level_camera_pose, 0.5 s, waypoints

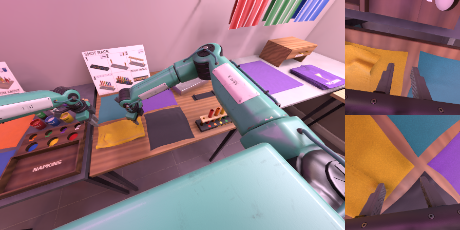R -203 559 437, 1 98 22, 27 -21 94, 62. L -440 541 391, 9 100 3, -34 0 94, 30. Base. Camera 1418, 0 77 64, 100 0 0
R449640359501598522527479594062 L390635348509600503466500594030 B500500500

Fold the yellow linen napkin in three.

R447637362495599511500489599054
